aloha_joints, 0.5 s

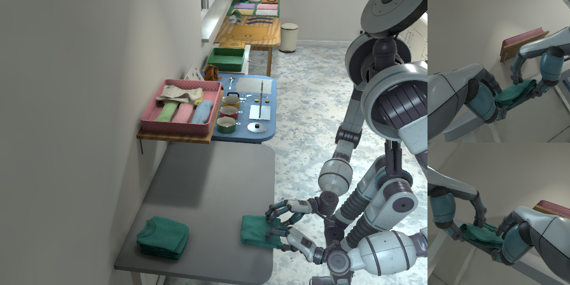R joints 12 21 -72 102 -92 -52 105, 380 178 756, 72 34 -60, 59 15 80, 40, tips 21 29 153, 30 88 154, 6 89 155. L joints -27 10 13 109 136 -34 -118, 375 271 755, 72 -33 -61, -60 13 -79, 41, tips 22 -27 153, 30 -89 154, 6 -90 154. Torso joints 537. Base. Camera 456 1285 1892, 13 -82 -56, -99 -15 -1
[-0.463, 0.179, 0.226, 1.908, 2.375, -0.591, -2.061, 0.35, 0.022, -0.027, 0.153, 0.030, -0.089, 0.154, 0.006, -0.090, 0.154, 0.215, 0.359, -1.262, 1.786, -1.597, -0.908, 1.840, 0.33, 0.021, 0.029, 0.153, 0.030, 0.088, 0.154, 0.006, 0.089, 0.155, 0.537, 0.000, 0.000, 0.000]

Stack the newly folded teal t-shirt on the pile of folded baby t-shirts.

[-0.468, 0.179, 0.230, 1.911, 2.376, -0.594, -2.060, 0.30, 0.021, -0.030, 0.153, 0.029, -0.089, 0.154, 0.006, -0.089, 0.155, 0.212, 0.362, -1.263, 1.792, -1.598, -0.909, 1.839, 0.28, 0.022, 0.033, 0.152, 0.030, 0.088, 0.154, 0.006, 0.088, 0.154, 0.537, 0.000, 0.000, 0.000]
